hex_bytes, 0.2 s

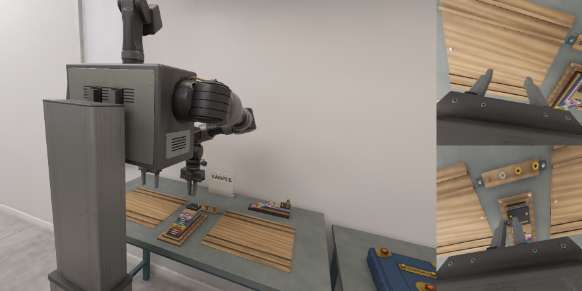R -96 463 1044, 0 100 1, 93 0 -37, 15. L -321 464 1121, 0 100 0, 93 0 -37, 68. Base. Camera 1437, 1 21 98, 100 -7 0

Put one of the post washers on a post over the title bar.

7D2815849800800800EE180080080080080080061B800800800
